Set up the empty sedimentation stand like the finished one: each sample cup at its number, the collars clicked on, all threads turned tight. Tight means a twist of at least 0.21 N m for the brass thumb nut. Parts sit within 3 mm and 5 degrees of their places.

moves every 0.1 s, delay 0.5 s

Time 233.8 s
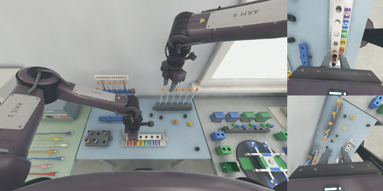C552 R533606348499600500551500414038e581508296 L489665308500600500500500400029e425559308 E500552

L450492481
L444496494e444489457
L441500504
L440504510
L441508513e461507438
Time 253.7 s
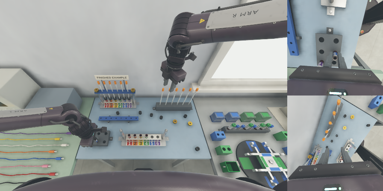C552 R533606348499600500551500414038e582508296 L432671302500600500500500400016e380556273 E500552

L517469495
L529469492e509490517
L543473490e518492532
L553477487e529495543
L558479486
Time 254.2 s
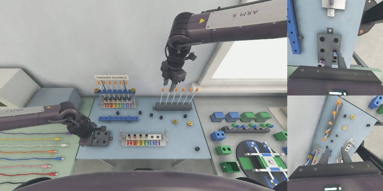C552 R533606348499600500551500414038e582508296 L433667302500600500500500400016e380555271 E500552

L559480486
Re498501501 L559482488e553494545
L558484492e561487541
L559489500e563485534
L559496508e564486525
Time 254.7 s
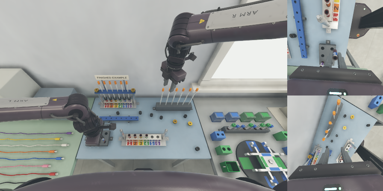C552 R533606348499600500551500414038e582508296 L454651297500600500500500400016e391550288 E500552

L557503515e560495517
L553510520e552504511
L547519522e544513507
L538527521
L526530517
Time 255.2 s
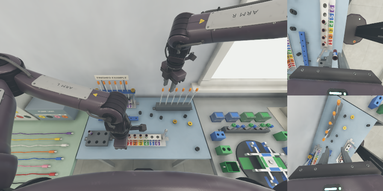C552 R533606348499600500551500414038e582508296 L482643294499600500500500400016e417546306 E500552

L516528512e516525498
L506521506
L500512501
L498505499
hold
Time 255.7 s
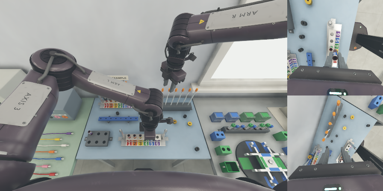C552 R532607348499600500551500414038e581508296 L511653306499600499500499400016e448552312 E500552

hold
hold
hold
hold
L497499499
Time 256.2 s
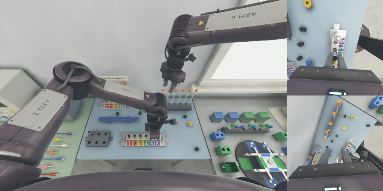C552 R532607348499600500551500414038e581509296 L515662308500600500500500400016e450558311 E500552

hold
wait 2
L500503499
L500507499
L500512499
L500515499
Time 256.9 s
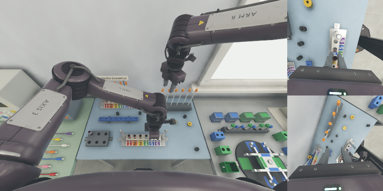C552 R532607348499600500551500414038e581509296 L514662308500600500500500400016e449558311 E500552

L500516498
L499514499
L499510499
L500505499500500500513
hold
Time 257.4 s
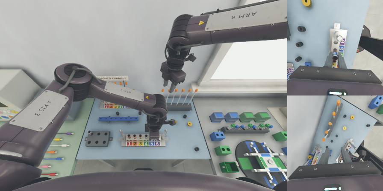C552 R532607348499600500551500414038e581509296 L514666308500600500500500400016e451561311 E500552

L499500499
hold
hold
hold
L499498499
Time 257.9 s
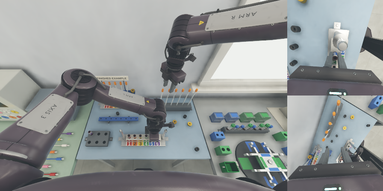C552 R532607348499600500551500414038e581509296 L514672308499600500500500400016e452564310 E500552

L499494499
L499489499501500499504
L496481500
L491474503
L480472509
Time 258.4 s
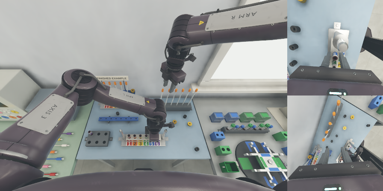C552 R532607348499600500551500414038e581509296 L514672308499600500500500400029e452564310 E500552

L468474514499500499500
L455478519499500498500
L447482523500500497500
L444485522500500497500
L443488517500500498500
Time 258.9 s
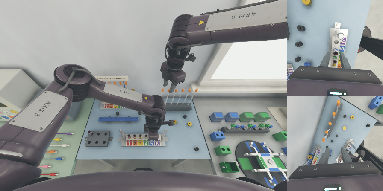C552 R532607348499600500551501414038e581509296 L512662310500600501500501400033e445557311 E500552

L442493509500500498500
L441497501500500498500
L439501493500500498500e450494466
L438503490500500498500e454496462
L439505488500500498500e457504457
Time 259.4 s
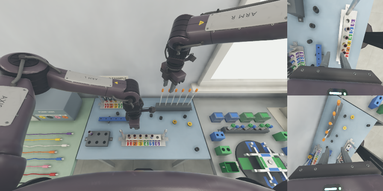C552 R533607348499600500551500414038e582509296 L486652321505600500500500400033e416547305 E500552

L439507489500500498500e459510452
L442512489500500498500
Re497501502 L445516490500500498500e477512459
L456520491e486513471
L469519494500500499500
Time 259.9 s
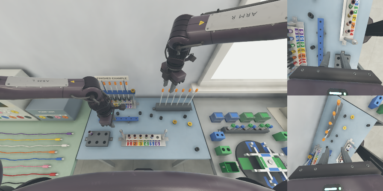C552 R533607348499600500551500414038e582509296 L452652320509600500500500400033e388545285 E500552

L483515497
L493509498
hold
L500500499
hold
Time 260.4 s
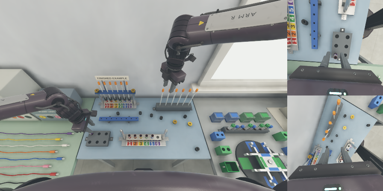C552 R533607348499600500551500414038e582509297 L424661315513599500500500400033e377551265 E500552

hold
hold
hold
L503499499
L504499498
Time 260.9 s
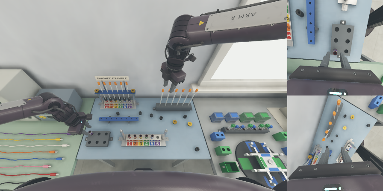C552 R533608348499600500551500414038e582509296 L420664315514599500500500400033e376552264 E500552

hold
hold
hold
L501503499
L501509499
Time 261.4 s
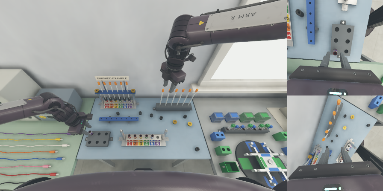C552 R533608348499600500551500414038e582509296 L421664315514599500500500400033e376552264 E500552

L501515499
L501517499
L501513498
L501507499500499500481
hold
hold
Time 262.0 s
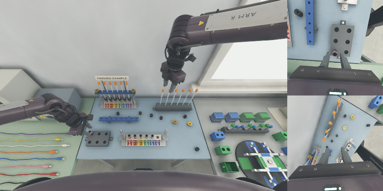C552 R533608348499600500551500414038e582509296 L421667314514599500500500400033e377553266 E500552

L501499499
hold
hold
L501498499
L501495499
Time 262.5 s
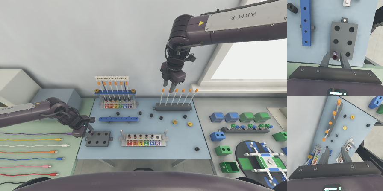C552 R533608348499600500551500414038e582509296 L421673314514599500501500400033e378555268 E500552

L501490499
L503482499
L506474500
L515471502
L526470505
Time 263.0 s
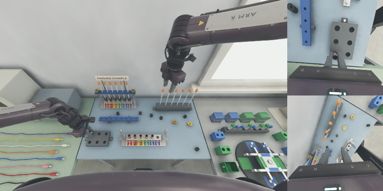C552 R533608348499600500551500414038e582509296 L421672314514599500501500400016e378555268 E500552

L538473509500501500500e510492523
L548476512e517492534
L553479512e522494539
L556481511e526496541
L557482509e531495540
